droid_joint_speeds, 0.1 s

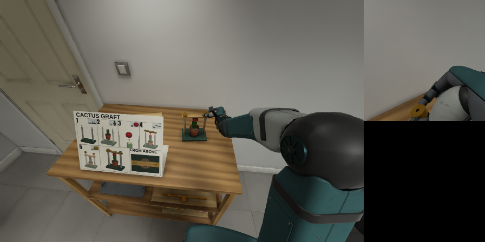R joints -16 15 123 -22 68, 625 205 182, 44 71 -55, 85 -52 1, 12, tips 15 27 124, 15 63 126, 6 44 66. Torso joints 567. Base. Head 14 43. Camera 20 193 674, 71 18 -68, 25 -97 0

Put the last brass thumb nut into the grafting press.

[0.00, 0.00, 0.00, 0.00, 0.00, 1.00, 0.003, 0.016, -0.008, 0.000, 0.000, 0.000, 0.000, 0.000, 0.000, 0.000, 0.000, 0.000, 0.00, 0.00, 0.00]
